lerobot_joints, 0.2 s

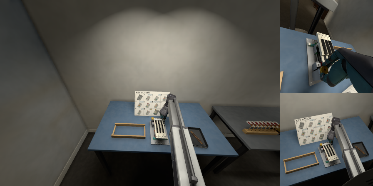R joints 9 86 271 19 -113 -143, 709 -64 116, 5 -6 -100, -73 68 -8, 20, tips 14 28 122, 23 62 123, 7 64 123, -8 29 64, -17 31 56. Torso joints 693. Base. Camera 43 173 872, 83 2 -56, 3 -100 0
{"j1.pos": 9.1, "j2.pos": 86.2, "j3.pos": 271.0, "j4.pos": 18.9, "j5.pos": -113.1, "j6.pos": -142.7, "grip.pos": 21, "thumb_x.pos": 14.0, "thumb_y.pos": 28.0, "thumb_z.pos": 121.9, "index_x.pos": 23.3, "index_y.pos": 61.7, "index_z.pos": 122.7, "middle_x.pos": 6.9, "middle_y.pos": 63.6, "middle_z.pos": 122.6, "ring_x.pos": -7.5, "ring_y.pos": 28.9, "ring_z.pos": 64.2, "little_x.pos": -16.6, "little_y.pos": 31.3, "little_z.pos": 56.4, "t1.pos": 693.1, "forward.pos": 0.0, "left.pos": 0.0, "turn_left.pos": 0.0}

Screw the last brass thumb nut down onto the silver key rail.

{"j1.pos": 10.0, "j2.pos": 86.2, "j3.pos": 264.8, "j4.pos": 22.2, "j5.pos": -110.4, "j6.pos": -135.2, "grip.pos": 5, "thumb_x.pos": 15.9, "thumb_y.pos": 44.4, "thumb_z.pos": 116.2, "index_x.pos": 22.0, "index_y.pos": 53.4, "index_z.pos": 120.7, "middle_x.pos": 6.4, "middle_y.pos": 55.1, "middle_z.pos": 119.2, "ring_x.pos": -7.9, "ring_y.pos": 28.3, "ring_z.pos": 63.5, "little_x.pos": -16.5, "little_y.pos": 31.2, "little_z.pos": 57.8, "t1.pos": 693.1, "forward.pos": 0.0, "left.pos": 0.1, "turn_left.pos": 0.0}
